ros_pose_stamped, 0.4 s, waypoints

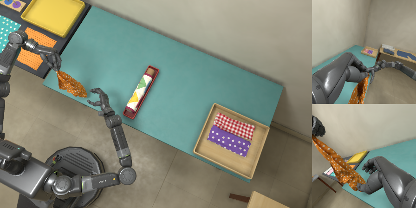R 556 -86 204, -10 93 -34, 98 15 14, 46, tips 14 16 124, 21 77 126, 4 77 125, -12 77 122, -28 79 110. L 567 57 437, -49 -60 -63, -64 74 -21, 0, tips 13 -41 124, 21 -49 125, 3 -49 127, -13 -47 122, -28 -49 109. Base. Camera 302 -620 1626, 25 11 -96, 43 -90 1
right_pose: {position: {x: 0.5565, y: -0.0861, z: 0.2043}, orientation: {x: -0.503, y: -0.647, z: -0.415, w: 0.396}}
right_gripper: {position: 0.0458}
right_thumb: {thumb_x: 0.0145, thumb_y: 0.0163, thumb_z: 0.1243}
right_index: {index_x: 0.0210, index_y: 0.0768, index_z: 0.1255}
right_middle: {middle_x: 0.0037, middle_y: 0.0775, middle_z: 0.1253}
right_ring: {ring_x: -0.0125, ring_y: 0.0772, ring_z: 0.1219}
right_little: {little_x: -0.0276, little_y: 0.0792, little_z: 0.1097}
left_pose: {position: {x: 0.5674, y: 0.0569, z: 0.4368}, orientation: {x: 0.272, y: -0.861, z: 0.235, w: 0.360}}
left_gripper: {position: 0.0000}
left_thumb: {thumb_x: 0.0126, thumb_y: -0.0409, thumb_z: 0.1245}
left_index: {index_x: 0.0208, index_y: -0.0494, index_z: 0.1254}
left_middle: {middle_x: 0.0030, middle_y: -0.0487, middle_z: 0.1267}
left_ring: {ring_x: -0.0125, ring_y: -0.0468, ring_z: 0.1219}
left_little: {little_x: -0.0280, little_y: -0.0488, little_z: 0.1093}
base: {forward: 0.0000, left: 0.0000, turn_left: 0.000}

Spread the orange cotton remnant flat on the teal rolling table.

right_pose: {position: {x: 0.5567, y: -0.0863, z: 0.2042}, orientation: {x: -0.503, y: -0.647, z: -0.415, w: 0.396}}
right_gripper: {position: 0.0457}
right_thumb: {thumb_x: 0.0145, thumb_y: 0.0161, thumb_z: 0.1243}
right_index: {index_x: 0.0210, index_y: 0.0770, index_z: 0.1255}
right_middle: {middle_x: 0.0038, middle_y: 0.0776, middle_z: 0.1253}
right_ring: {ring_x: -0.0124, ring_y: 0.0774, ring_z: 0.1220}
right_little: {little_x: -0.0276, little_y: 0.0786, little_z: 0.1097}
left_thumb: {thumb_x: 0.0157, thumb_y: -0.0548, thumb_z: 0.1197}
left_index: {index_x: 0.0204, index_y: -0.0413, index_z: 0.1218}
left_middle: {middle_x: 0.0041, middle_y: -0.0431, middle_z: 0.1238}
left_ring: {ring_x: -0.0125, ring_y: -0.0467, ring_z: 0.1219}
left_little: {little_x: -0.0279, little_y: -0.0488, little_z: 0.1093}
base: {forward: 0.0001, left: -0.0002, turn_left: 0.000}
